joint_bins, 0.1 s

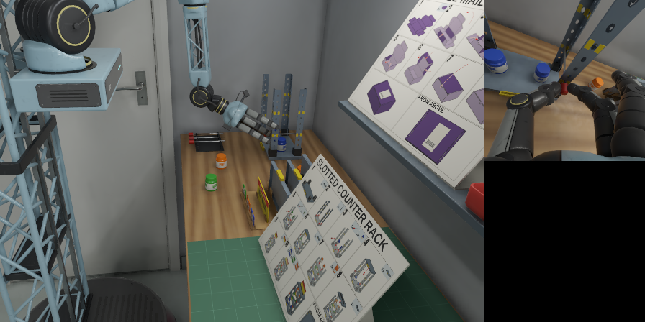R joints -50 67 -5 112 60 -57 67, 664 316 914, 85 -20 -49, -2 -93 36, 9, tips 0 -18 175, 30 94 176, 0 15 177, -30 94 177. Torso joints 714. Base. Camera 349 -1068 1509, 15 88 -45, 99 -15 3

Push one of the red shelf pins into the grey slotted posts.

128 128 128 128 128 128 128 0 128 126 128 128 128 128 128 131 129 128 128 128 128 128 128 128
